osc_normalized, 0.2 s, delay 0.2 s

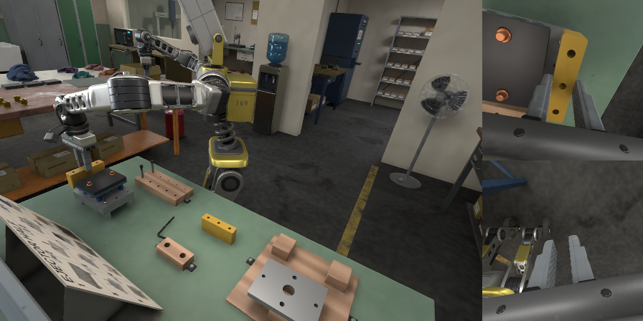R 366 -339 292, 0 0 -100, 23 -97 0, 17. L 474 258 130, 0 1 -100, 79 -61 0, 26. Base. Camera 95 1053 590, -16 -87 -47, -99 14 9

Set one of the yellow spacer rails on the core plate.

[0.000, 0.000, 0.000, 0.000, 0.000, 0.000, 0.68, 0.001, 0.003, -0.006, 0.000, 0.000, 0.000, 0.99, 0.000, 0.000, 0.000]
